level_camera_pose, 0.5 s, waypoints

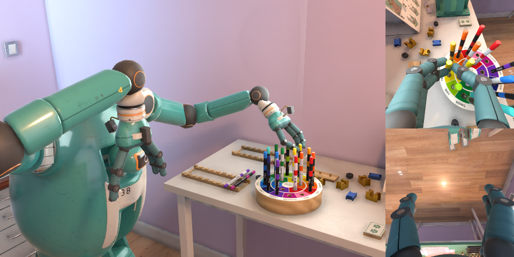R -144 430 893, 0 100 0, 60 0 80, 126, tips 0 -75 146, 12 74 147, -12 74 147. L 342 598 1456, 51 69 -51, -72 2 -70, 4, tips 0 11 145, 12 -12 146, -12 -9 146. Base. Camera 764, -2 33 94, 100 5 0
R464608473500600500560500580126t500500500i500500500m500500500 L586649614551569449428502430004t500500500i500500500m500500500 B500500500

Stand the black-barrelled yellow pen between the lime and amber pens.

R464607473499600500560501580126 L586648614551569449428502430010t500503500i500497500m500497500
